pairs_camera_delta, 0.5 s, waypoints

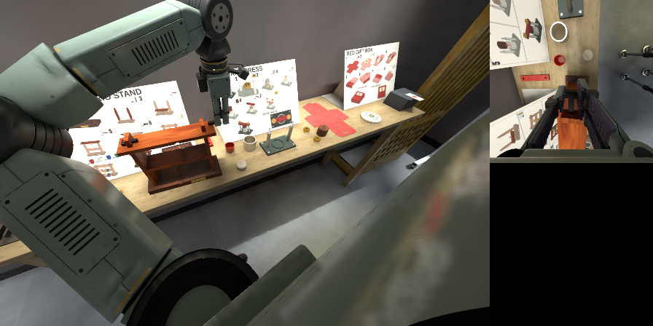R -77 -145 511, -4 56 83, 33 79 -52, 19. Base. Camera 1328, 0 -65 -76

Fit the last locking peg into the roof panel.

position x=-3 y=+4 z=+3 rotation rx=+0.1 ry=+0.2 rz=-0.1 grip=-19 | base forward=+0 left=+0 turn_left=+0.0
